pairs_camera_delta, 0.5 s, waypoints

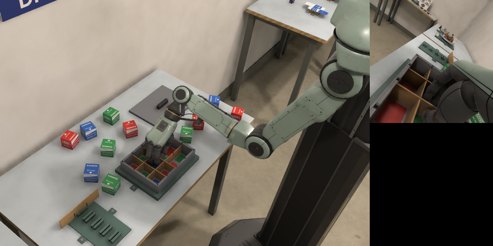R -102 137 1513, -16 79 59, -61 39 -69, 16, tips 19 37 149, 31 72 150, 8 72 149, -14 51 71. Base. Camera 1189, 9 -72 -69

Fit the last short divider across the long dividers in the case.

position x=-22 y=-25 z=-59 rotation rx=-0.5 ry=+6.7 rz=+5.6 grip=+6 thumb thumb_x=+1 thumb_y=-1 thumb_z=+0 index index_x=+0 index_y=+5 index_z=+0 middle middle_x=+0 middle_y=+4 middle_z=+1 ring ring_x=+1 ring_y=-2 ring_z=+9 | base forward=+0 left=+0 turn_left=+0.0
